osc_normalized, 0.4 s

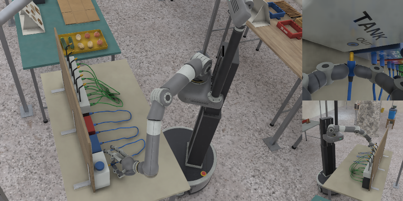R 473 583 862, 83 -24 -51, 32 -54 78, 7, tips 0 -18 158, 30 93 177, 0 12 161, -30 93 177. Base. Camera 231 1498 2454, 5 -68 -73, -98 -17 9

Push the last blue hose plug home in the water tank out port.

[0.040, 0.006, -0.001, 0.000, 0.000, 0.000, 1.00, 0.000, 0.000, 0.000, 0.000, 0.000, 0.000, 0.000, 0.000, 0.000, 0.000, 0.000, 0.000, 0.000, 0.000, 0.000]
